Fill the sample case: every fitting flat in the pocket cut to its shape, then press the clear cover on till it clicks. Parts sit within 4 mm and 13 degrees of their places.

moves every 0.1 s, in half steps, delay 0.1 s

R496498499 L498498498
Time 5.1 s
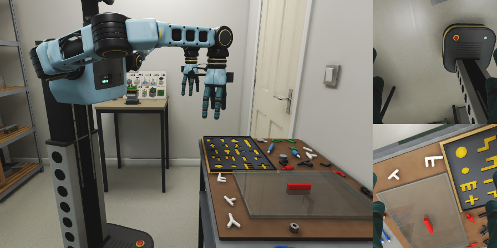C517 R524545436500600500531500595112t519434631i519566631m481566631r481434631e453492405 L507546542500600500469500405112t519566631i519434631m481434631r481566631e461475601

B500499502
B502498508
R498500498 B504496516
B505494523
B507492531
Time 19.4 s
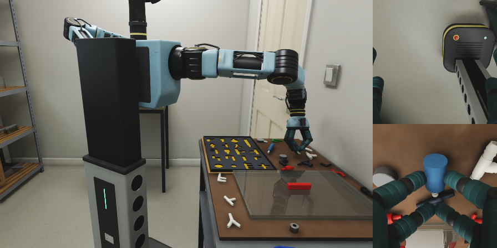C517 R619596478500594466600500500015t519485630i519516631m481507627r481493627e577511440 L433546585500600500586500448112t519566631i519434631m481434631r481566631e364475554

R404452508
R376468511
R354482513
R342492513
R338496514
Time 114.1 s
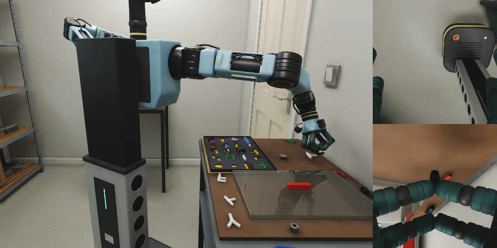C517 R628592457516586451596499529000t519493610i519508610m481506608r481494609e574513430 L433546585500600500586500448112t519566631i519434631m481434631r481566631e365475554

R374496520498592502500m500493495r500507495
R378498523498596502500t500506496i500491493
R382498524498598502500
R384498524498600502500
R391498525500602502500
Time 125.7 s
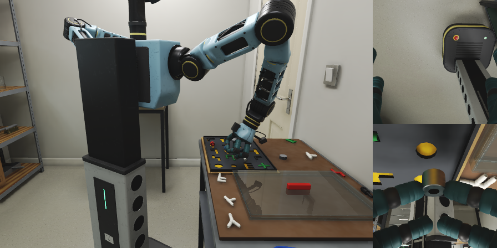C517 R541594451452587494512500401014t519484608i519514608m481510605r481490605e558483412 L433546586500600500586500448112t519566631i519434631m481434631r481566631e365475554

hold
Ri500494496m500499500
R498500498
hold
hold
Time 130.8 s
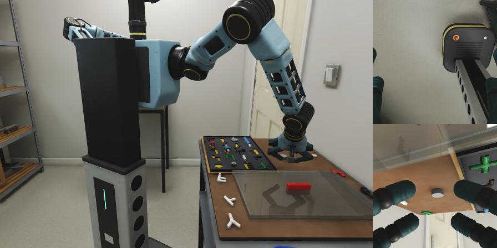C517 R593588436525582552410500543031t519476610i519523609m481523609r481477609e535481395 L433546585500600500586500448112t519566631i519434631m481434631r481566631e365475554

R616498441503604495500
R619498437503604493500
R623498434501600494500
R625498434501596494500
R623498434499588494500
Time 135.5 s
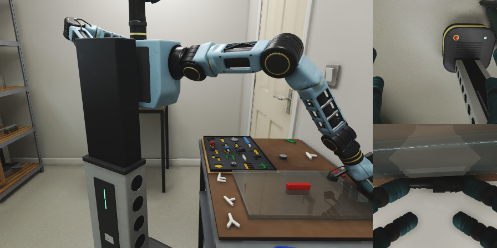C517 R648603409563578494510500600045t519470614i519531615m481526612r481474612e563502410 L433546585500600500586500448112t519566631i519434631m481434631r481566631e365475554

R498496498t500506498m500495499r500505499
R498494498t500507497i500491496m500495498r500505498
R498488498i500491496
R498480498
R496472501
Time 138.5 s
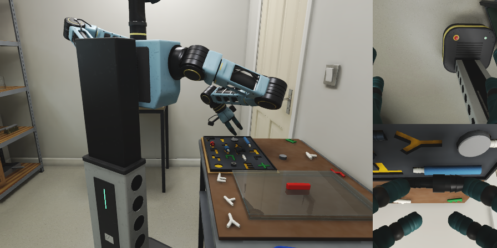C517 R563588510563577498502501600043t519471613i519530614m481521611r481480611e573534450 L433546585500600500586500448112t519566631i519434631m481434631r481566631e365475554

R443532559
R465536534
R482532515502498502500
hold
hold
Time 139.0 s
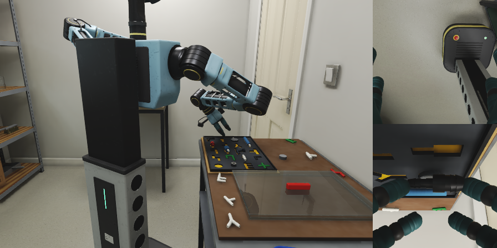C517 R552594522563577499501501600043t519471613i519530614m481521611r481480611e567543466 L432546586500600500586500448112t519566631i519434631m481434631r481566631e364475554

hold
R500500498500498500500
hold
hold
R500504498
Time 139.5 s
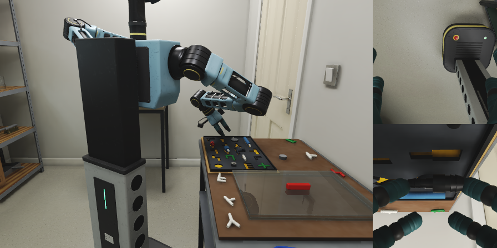C517 R551595523563578500500500600043t519471613i519530614m481521611r481480611e567543466 L433546586500600500586500448112t519566631i519434631m481434631r481566631e364475554

R502510498
R502516500500498500500
R502520500
R502520500e500498502
R502516498
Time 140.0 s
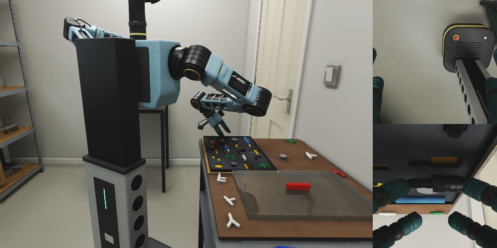C517 R552597523563578500499501600043t519471613i519530614m481521611r481480611e567544466 L433546586500600500586500448112t519566631i519434631m481434631r481566631e364475554

R500512498
R500508498
R500504498
hold
hold
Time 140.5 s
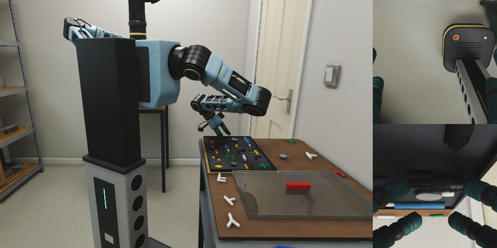C517 R552600523563578501499500600043t519471613i519530614m481521611r481480611e567544466 L433546586500600500586500448112t519566631i519434631m481434631r481566631e364475554

hold
R500500498
hold
R502500498
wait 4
R500500498t500503499i500495498
R500502498t500499500i500499500
Rt500496503i500504503m500502500r500498500
Rt500493506i500507506m500505500r500495500
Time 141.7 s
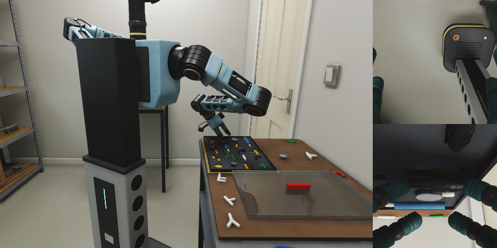C517 R552600523563578501499500600044t519470614i519530614m481521611r481480611e567544466 L433546586500600500586500448112t519566631i519434631m481434631r481566631e364475554

R500496498
R500492498t500499501i500506504
R500486498t500502498i500506503
R502476500t500501500i500501500m500504503r500496503
R510462496t500504496i500496494m500505503r500495503
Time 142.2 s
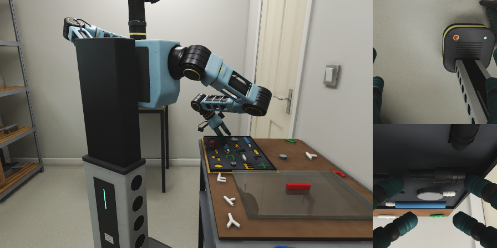C517 R552599522563578501498501600053t519466618i519534620m481525611r481475611e567544465 L433546585500600500586500448112t519566631i519434631m481434631r481566631e365475554

R520450488500502502500
R548450473501504504500t500503497
R578456458501508506500
R608474443499510506500
R627486434499512508500
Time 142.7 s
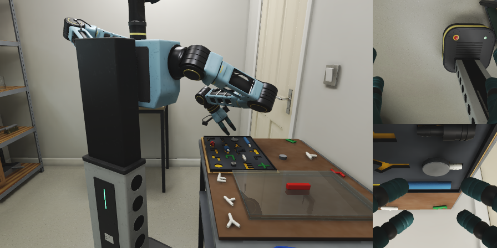C517 R558591520561579500500500600044t519470614i519530614m481530614r481470614e571538459 L432546586500600500586500448112t519566631i519434631m481434631r481566631e364475554

R638496428499512508500
R642498427501512508500
R644498427501512506500
R644498427501512506500
R644498427501510506500
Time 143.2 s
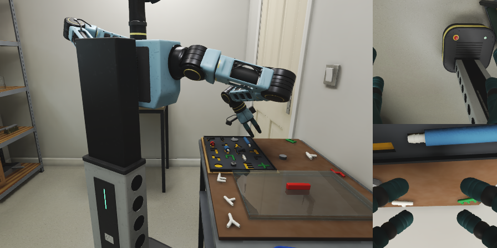C517 R585590506556582495509500600044t519470614i519530614m481530614r481470614e574524437 L433546585500600500586500448112t519566631i519434631m481434631r481566631e364475554

R644498427501508506500
R644498427501508504500
R642498427503508504500
R634496430
R623498436502504502500
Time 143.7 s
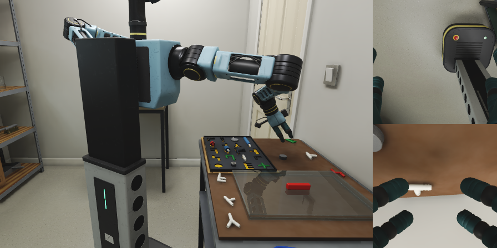C517 R614590491552585491515501599044t519470614i519530614m481530614r481470614e572514426 L433546585500600500586500448112t519566631i519434631m481434631r481566631e364475554

R602506446500504502500
R582514457
R554520470
R531522482
R513518492
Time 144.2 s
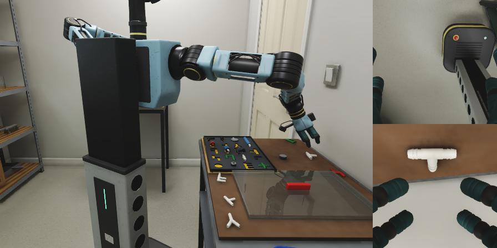C517 R635592480550586491518500598044t519470614i519530614m481530614r481470614e572513424 L433546585500600500586500448112t519566631i519434631m481434631r481566631e364475554

R504510497
hold
hold
hold
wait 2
R496498501
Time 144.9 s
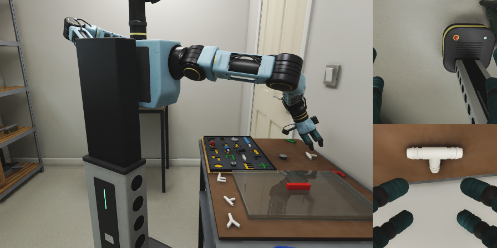C517 R637594479551586491518500598044t519470614i519530614m481530614r481470614e572514425 L433546585500600500586500448112t519566631i519434631m481434631r481566631e365475554

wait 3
R504502497t500504496i500496496m500496496r500504496
R511510496t500509495i500491495m500491495r500509495
R519518495t500509496i500491496m500491496r500509496
R523524494t500500499i500499500m500499500r500501500
R523530494t500503498i500495497m500495497r500505497
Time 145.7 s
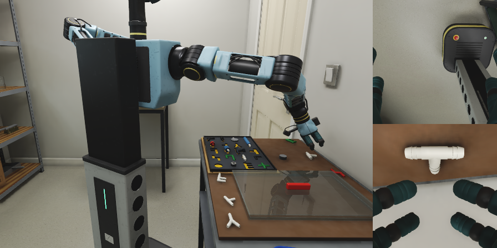C517 R639596479551586491518500598028t519478610i519522610m481522610r481478610e572515426 L433546585500600500586500448112t519566631i519434631m481434631r481566631e365475554

R519532493t500502499i500498499m500498499r500502499
R513532496t500505498i500495497m500495497r500505497
R506526497t500504498i500494497m500494497r500506497
R502522498t500500501i500499500m500499500r500501500
R500514498t500501500i500498500m500498500r500502500
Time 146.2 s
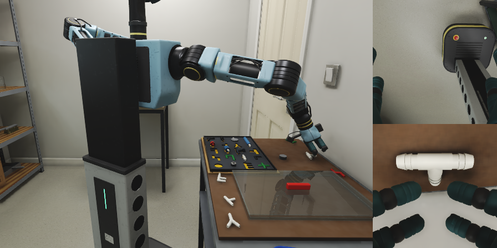C517 R642602478551586491518500598020t519481608i519518607m481518607r481482607e573519429 L433546585500600500586500448112t519566631i519434631m481434631r481566631e364475554

R498508498t500500501i500502502m500502502r500498502
Rt500500501
hold
hold
Rt500505500i500495500m500495500r500505500
Ri500495500m500495500r500505500
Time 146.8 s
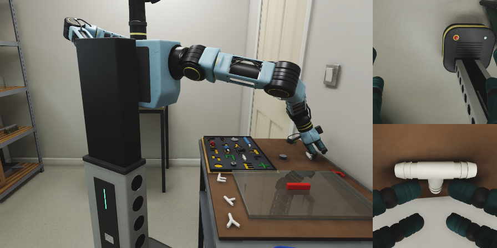C517 R643604478551586491518500598021t519481609i519518609m481519609r481482609e573520430 L433546585500600500586500448112t519566631i519434631m481434631r481566631e364475554

Rt500505500i500495500m500495500r500505500
Rt500505500i500495500m500495500r500505500
Rt500505500i500495500m500495500r500505500
Rt500505500i500495500m500495500r500505500
Ri500495500m500495500r500505500
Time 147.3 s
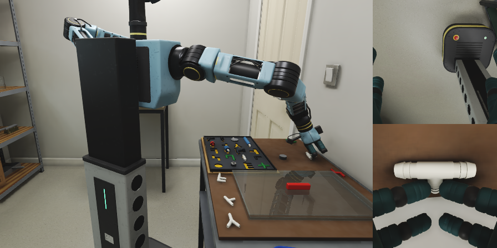C517 R643604478551586491518500598005t519490609i519511609m481511609r481489609e573520430 L433546585500600500586500448112t519566631i519434631m481434631r481566631e364475554

Rt500499499i500501500m500495500r500505500
Rt500501499i500499499m500497500r500503500
Rt500503498i500496497m500498498r500501498
Rt500504498i500495497m500498497r500502497
R498496498
R498492498t500504498i500494497m500498498r500503498
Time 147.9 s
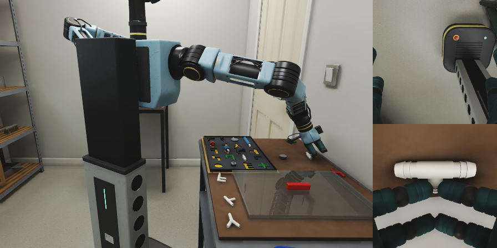C517 R642604478551586491518500598003t519491609i519510609m481506608r481493608e573520430 L433546585500600500586500448112t519566631i519434631m481434631r481566631e365475554

R498484498i500494496m500497498r500503498
R498476500t500503498i500495497m500499499r500501499
R498468498500502500500
R494460499500504500500t500503498
R478450500500514500500
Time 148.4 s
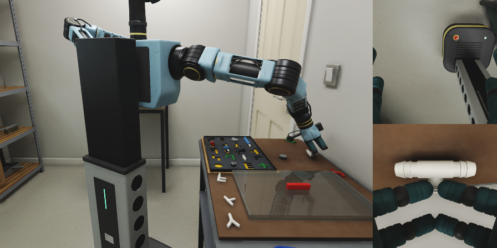C517 R642601478551586491518500598003t519491609i519510609m481507608r481493608e573519429 L433546585500600500586500448112t519566631i519434631m481434631r481566631e364475554

R459442499500528500500
R435448499500550500500m500498499r500502499
R415464499500570500500t500504498i500494496m500497498r500503498
R398480497500586500500i500493496r500504498
R392490498500598500500t500505497i500492495m500496497r500504497e510520535
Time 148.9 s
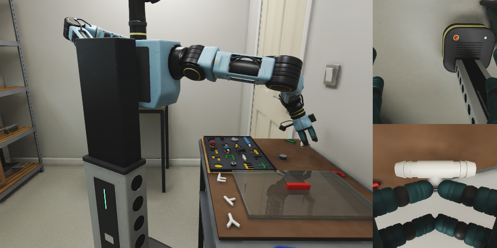C517 R632591478546586477545500589003t519491609i519510609m481506608r481494608e572516427 L433546585500600500586500448112t519566631i519434631m481434631r481566631e365475554

R391496501500604500500i500492494m500495497r500505497e512524545
R392498500498608500500t500506496i500491493m500495496r500505496e510526545
R395500502498610500500e510522545
R397500504498610502500e506522537
R401498505498610502500
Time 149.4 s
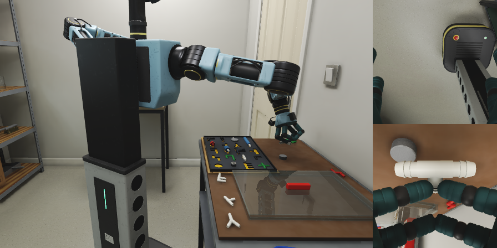C517 R610591477519586453593499537003t519491610i519510610m481506607r481494607e574519434 L433546585500600500586500448112t519566631i519434631m481434631r481566631e365475554

R404498508498612502500
R408498510498612502500
R411500513498612502500
R413500515498612502500
R418500516498612502500
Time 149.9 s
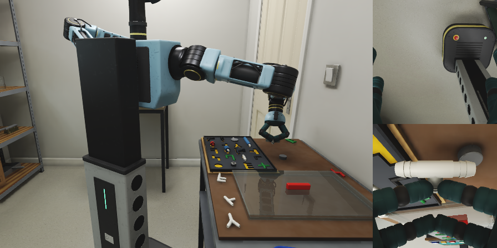C517 R591591480481586453592500462003t519491610i519510610m481506607r481494607e575522437 L433546585500600500586500448112t519566631i519434631m481434631r481566631e364475554

R422498520500614502500
R426498521500614502500
R433500522500608502500
R439506521500600502500
R450514519500586502500
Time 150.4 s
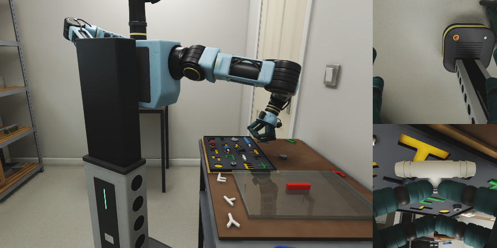C517 R575591485454586479541500409003t519491610i519510610m481506607r481494607e573519430 L433546585500600500586500448112t519566631i519434631m481434631r481566631e364475554

R462524515500570502500
R475530510500550502500
R485530507500532500500
R492520503
Rt500504497i500493495m500497498r500503498
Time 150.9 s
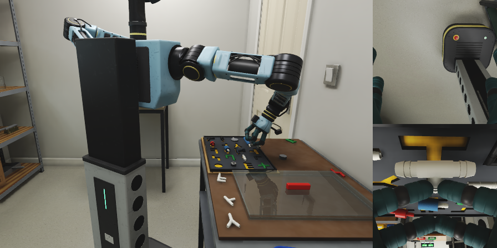C517 R569596488449586499502500400003t519491610i519510610m481506607r481494607e572515425 L433546585500600500586500448112t519566631i519434631m481434631r481566631e365475554

Rt500503499i500495497m500499500r500501500
hold
R498500498t500503498
hold
R498504498
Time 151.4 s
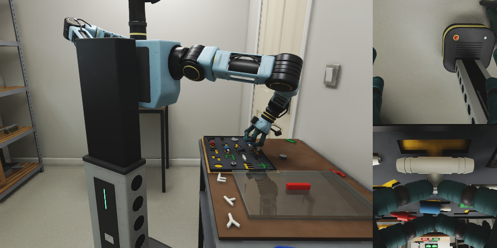C517 R569597488449586500500500400003t519491610i519510610m481507608r481494608e572515425 L433546585500600500586500448112t519566631i519434631m481434631r481566631e365475554

R496510501500502500500
R496516501500504500500
R498520500
R500518500
R500514500
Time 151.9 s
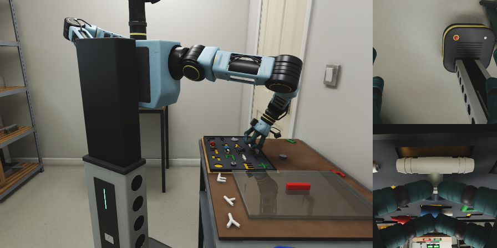C517 R569599488448586500498500400003t519491610i519510610m481507608r481494608e572516425 L433546585500600500586500448112t519566631i519434631m481434631r481566631e365475554

R500510500
hold
hold
hold
R500498498
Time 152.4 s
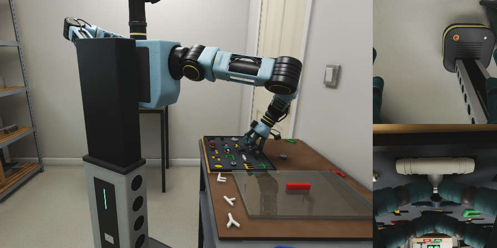C517 R569601488449586501498500400003t519491610i519510610m481507608r481494608e572517426 L433546585500600500586500448112t519566631i519434631m481434631r481566631e365475554

hold
hold
hold
R498500498t500501499i500497498m500499499r500501499
Rt500500499i500500501m500501500r500501500
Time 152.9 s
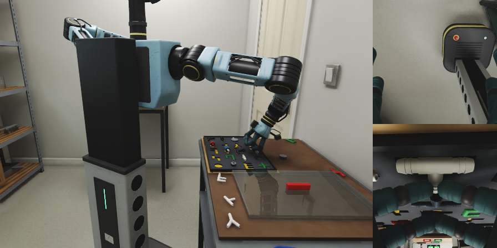C517 R569601488449586501498500400003t519491610i519510610m481507608r481494608e572517426 L433546585500600500586500448112t519566631i519434631m481434631r481566631e365475554

Rt500498500i500502500m500502500r500498500
R498498500t500495500i500505500m500504500r500495500
R498496500t500492500i500507499m500508500r500491500
R500492500t500494500
R500484498
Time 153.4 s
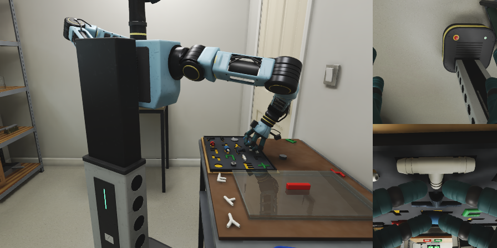C517 R569601488449586501498500400014t519485609i519515609m481512608r481488608e572517426 L433546585500600500586500448112t519566631i519434631m481434631r481566631e365475554

R500476498i500501500m500503501r500497501
R500468498
R504462499
R518454499
R532450499
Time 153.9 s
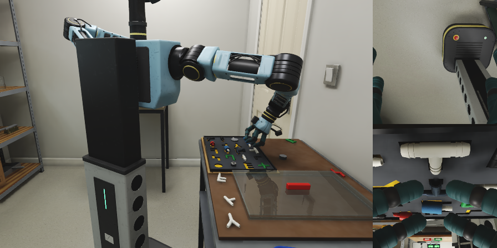C517 R570596488449586501498500400018t519483610i519517609m481516609r481484609e572515425 L433546585500600500586500448112t519566631i519434631m481434631r481566631e365475554

R547458500
R555472499
R551484499
R540492499
hold
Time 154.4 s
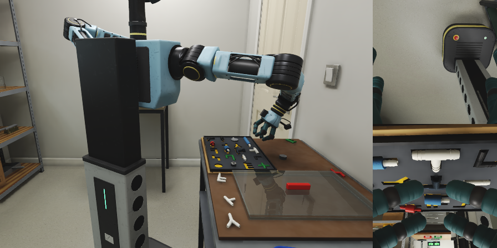C517 R579589488448586501498500400018t519483610i519517609m481516609r481484609e572514425 L433546585500600500586500448112t519566631i519434631m481434631r481566631e365475554

R510498498
R502498500
hold
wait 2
R498494498 L498494498
R498482498e500480502 L498482498e502480500
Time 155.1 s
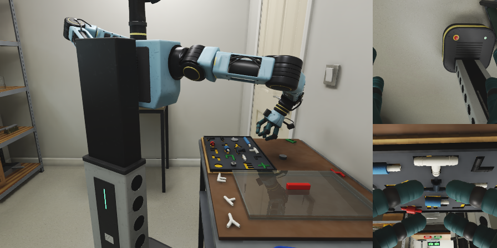C517 R581589488449586501498500400018t519483610i519517609m481516609r481484609e572515426 L433546585500600500586500448112t519566631i519434631m481434631r481566631e364475554

R498464498e500462502 L498464498e502464500
R498450498e500450502 L498450498e502450502
R498448498e500448502 L498448498e502446502
R498456498e500456502 L498456498e502452502
hold
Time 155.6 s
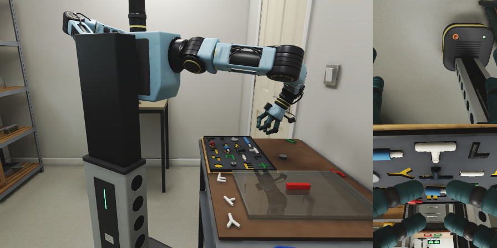C517 R581581488449586501498500400018t519483610i519517609m481516609r481484609e572508426 L433538585500600500586500448112t519566631i519434631m481434631r481566631e365468554

hold
hold
hold
R507502493500496500500t500493500i500507500m500507500r500493500
R518510487502490500500t500491501i500509501m500510501r500490501
R536522475502482498500t500492501
